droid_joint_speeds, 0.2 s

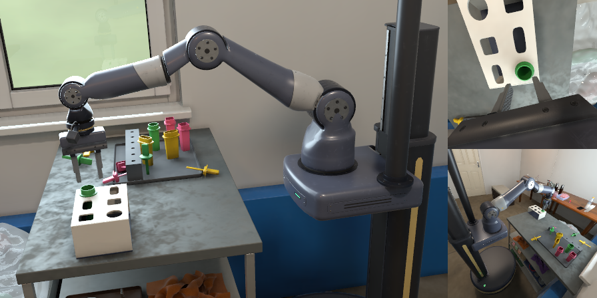R joints 4 66 34 0 81 -101, 703 -39 135, -2 1 -100, 99 12 -2, 44. Torso joints 519. Base. Camera 588 1259 683, -17 -92 -36, -98 20 -4

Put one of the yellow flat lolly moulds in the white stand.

[0.26, -0.27, 0.46, -0.03, -0.20, 0.98, 0.60, 0.000, 0.000, 0.000, 0.00]
